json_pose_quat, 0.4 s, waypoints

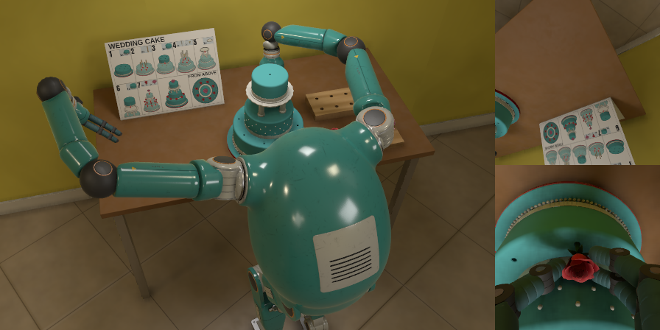R 565 -122 857, -30 9 -95, -36 -93 3, 22, tips 0 -20 145, 12 19 147, -12 20 146. L 450 540 1026, 25 -24 -94, 69 72 0, 126, tips 0 102 126, 12 -101 129, -12 -102 128. Base. Camera -726 485 2104, 61 -24 -76, -37 -93 0
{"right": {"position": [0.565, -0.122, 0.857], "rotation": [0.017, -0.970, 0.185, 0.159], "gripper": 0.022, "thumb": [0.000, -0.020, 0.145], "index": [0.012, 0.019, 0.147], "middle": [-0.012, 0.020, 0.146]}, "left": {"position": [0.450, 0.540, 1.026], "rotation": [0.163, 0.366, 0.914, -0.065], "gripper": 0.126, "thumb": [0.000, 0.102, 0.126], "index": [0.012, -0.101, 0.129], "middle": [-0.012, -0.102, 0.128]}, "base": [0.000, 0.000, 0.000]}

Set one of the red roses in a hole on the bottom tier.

{"right": {"position": [0.565, -0.122, 0.842], "rotation": [0.017, -0.970, 0.185, 0.158], "gripper": 0.007, "thumb": [0.000, -0.012, 0.142], "index": [0.012, 0.013, 0.144], "middle": [-0.012, 0.014, 0.145]}, "left": {"position": [0.449, 0.540, 1.026], "thumb": [0.000, 0.102, 0.125], "index": [0.012, -0.103, 0.129], "middle": [-0.012, -0.102, 0.129]}}
